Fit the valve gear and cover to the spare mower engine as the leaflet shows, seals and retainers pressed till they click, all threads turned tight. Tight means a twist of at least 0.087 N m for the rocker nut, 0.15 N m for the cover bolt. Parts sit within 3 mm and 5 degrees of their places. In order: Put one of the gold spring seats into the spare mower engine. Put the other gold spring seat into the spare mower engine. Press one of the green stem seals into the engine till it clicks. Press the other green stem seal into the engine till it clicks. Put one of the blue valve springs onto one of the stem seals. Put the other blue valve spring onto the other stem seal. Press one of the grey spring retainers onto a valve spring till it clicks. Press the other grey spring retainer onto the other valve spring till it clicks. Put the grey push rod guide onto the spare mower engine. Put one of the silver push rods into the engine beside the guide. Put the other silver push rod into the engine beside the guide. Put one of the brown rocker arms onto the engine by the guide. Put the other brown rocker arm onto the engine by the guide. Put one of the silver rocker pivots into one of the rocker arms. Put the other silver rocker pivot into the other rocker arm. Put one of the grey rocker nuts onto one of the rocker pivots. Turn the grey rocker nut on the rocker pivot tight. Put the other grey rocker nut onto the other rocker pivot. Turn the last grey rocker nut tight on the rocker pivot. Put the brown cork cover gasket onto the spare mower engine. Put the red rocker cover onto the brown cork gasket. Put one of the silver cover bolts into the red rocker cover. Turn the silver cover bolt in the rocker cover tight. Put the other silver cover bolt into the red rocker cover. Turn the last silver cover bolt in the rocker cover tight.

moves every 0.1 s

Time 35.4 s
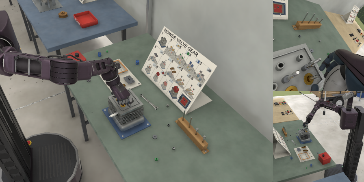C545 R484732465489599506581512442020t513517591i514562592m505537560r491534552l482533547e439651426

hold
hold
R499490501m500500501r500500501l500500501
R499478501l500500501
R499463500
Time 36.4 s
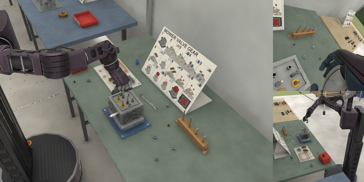C545 R484710465489599506581512442020t514517591i514562592m505537562r491533555l482533550e435640422

R499498501
hold
hold
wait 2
B502498506
B505496516
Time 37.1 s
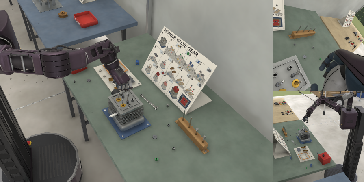C545 R485709467489599506581512443020t514517591i514562592m505537562r491533555l482533550e435640423

B509493529
B513490540
B517487550
B520484559
B522483566
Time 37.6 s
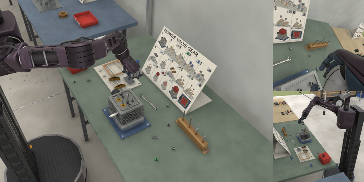C545 R496710489488599504590512458020t514517591i514562592m505537562r491533555l482533550e453640435

B524482572
B526481577
B527480581
B527480581
B527480580
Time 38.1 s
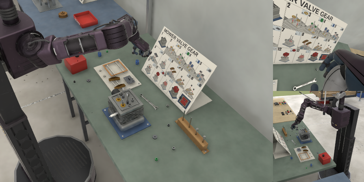C545 R506710528487599501598513485020t514517591i514562592m505537562r491533555l482533550e479640464

B525481576
B524482571
B522484565
B519486557
B516488549
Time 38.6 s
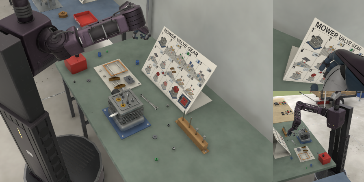C545 R506710561488599498599513507020t514517591i514562592m505537562r491533555l482533550e495640496

B512490537
B508493526
B504496514
hold
hold
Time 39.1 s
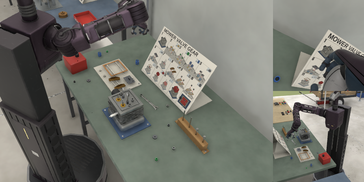C545 R504710572488599497598512516020t514517591i514562592m505537562r491533555l482533550e499640506

R492503505500498500500t500504500i500496500 B500500500
R486509511500495499500t500503499i501497499m500500499r500501500
R477518520500489499500t500504500i500497500m500500501
R471523525501482498500t500501499i500498499m500500499
R465529528501477498500t500501500i500499500m500500501r500500501
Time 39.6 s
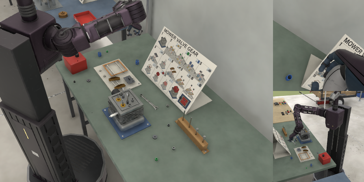C545 R495717580490599495594511533014t514521590i514558591m505537562r492534555l482533550e497643513

R462531530502475498500i500498500m500500499r500499500e489515528
R462533530502475498500i500500501m500500501r500500501e487516529
R462533530502475498500t500502500i500498500m500500499r500500499e488524526
R465532528502478498500t500501500i500501500m500500501r500501500e490530521
R466531527503482498500
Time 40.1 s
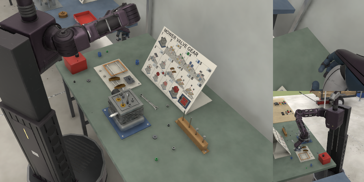C545 R479732593495600494576507565012t514522590i514557591m505536562r492534555l482533550e491654527

R467532527503490498500t500499500i500501500
R464535528503496498500
R464536529503499498500
R465536528503500498500m500500499r500499500
R471532523503500498500e471536518
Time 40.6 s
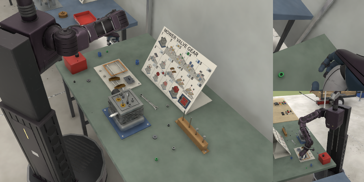C545 R461750608499600498570502572014t514521590i514558591m505536563r492534555l482533550e478669541

R478527518e474531514
R485522512502500499500
R490517508
R495509503e494513500
Re499507499
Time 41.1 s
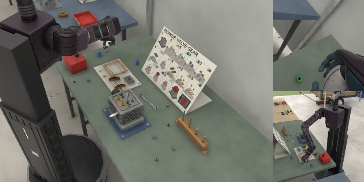C545 R456759612500600500570500572014t514521590i514558591m505536562r492533555l482533550e469680545

hold
hold
hold
R494508504
R490516508
R489522508
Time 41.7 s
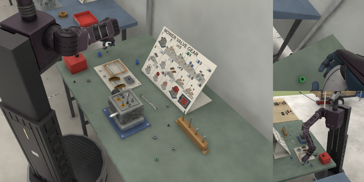C545 R454762614500600500570500572014t514521590i514558591m505536562r492533555l482533550e466683546

R492522505
R496520502
R497516500
R499511500501501499500
R498507500
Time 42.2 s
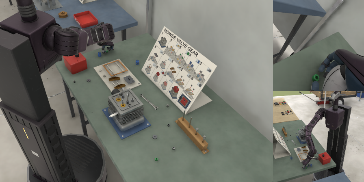C545 R452771615500600500570500571014t514521590i514558591m505536562r492533555l482533550e460690546

R499505500
R499504499
hold
hold
R499501499t500500501i500500501
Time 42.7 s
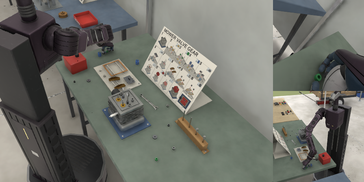C545 R452772616501600501570499571013t514521590i514557591m505536562r492533555l482533550e458691546

R498499499t500504501i500496501
hold
Rt500504500i500496500
Ri501495500
hold
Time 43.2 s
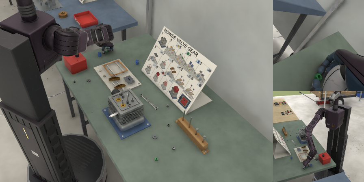C545 R452772615501600500570499571006t514526590i515552591m505536562r492533555l482533550e459691546

Rt500502500i500495500
Rt500497500i500495500
Rt500498500i500499500
Rt500501499i500499499
Rt501503499i501499499m500500498r500500498l500500498
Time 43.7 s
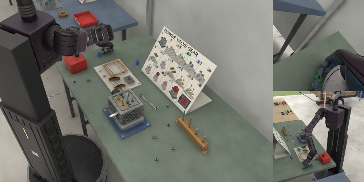C545 R452772615501600500570499571005t514525590i515549591m505536562r492533555l482533550e459691546

R499499499t501504499i501498499m500500497l501500498
R499497499i501497499r500500497
R499495499m500500497l501500498
R499493500r500501498
R499491500i500498499l500501499
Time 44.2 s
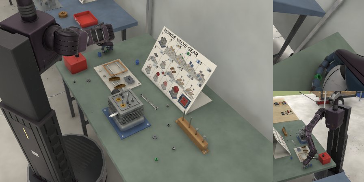C545 R452771615501600500570499571004t515526590i516548591m505536558r492533552l483533547e460690546

R499489500r500501499e504489502
R499488499
R499491499
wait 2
R499499500
hold
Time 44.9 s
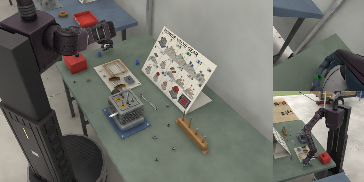C545 R452767615501600500570499571004t515527590i516548591m505536557r492534551l482534546e462687547

hold
R499489499
R499478499
R499464499
R498456498
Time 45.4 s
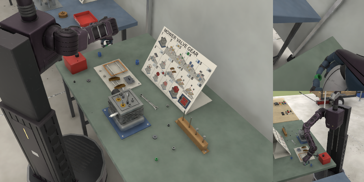C545 R452757615501600501570499571004t515527590i516548591m505536557r492534551l482534546e465682546

R498448497500502500500e516464500
R497445495500503500500e515462498
R496443493499505500500e510460500
R495443492499505500500e507454500
R493444488499506500500t500503499i500497499l500500499
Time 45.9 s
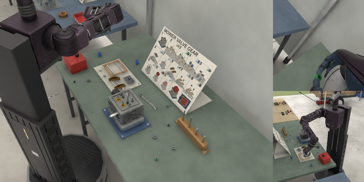C545 R451733613500600501574499567004t515527590i516548591m505536557r492534551l482534546e471663546

R491446484500506500500m500501499r500501499e494437499
R487452478499508500500i500496499e488433497
R485457473499509500500r500501499e484436495
R483470470499508500500m500500499e485453494
R485482472499507500500e483462495
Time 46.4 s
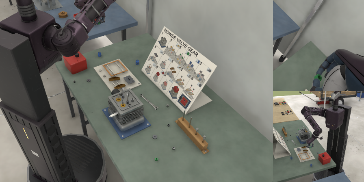C545 R444711601501600501582499557004t514527590i515548592m505537556r492535550l482534546e467636544

R490493481e486477498
hold
hold
Rm500500501
Rr500499500
